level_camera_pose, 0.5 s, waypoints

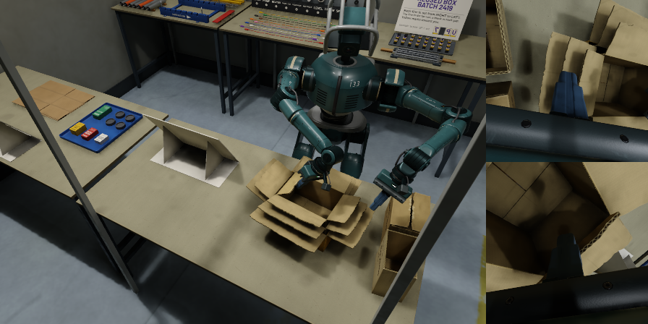R 181 989 895, -47 87 15, -81 -36 -46, 0. L 406 914 723, -47 87 -16, -74 -29 60, 0. Base. Camera 1170, -3 69 72, 100 4 0
R545747474453587515419464454000 L602728431453587484426471560000 B500500500

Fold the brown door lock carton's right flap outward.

R531740483473596501412476459000 L601728431453587484426471560000
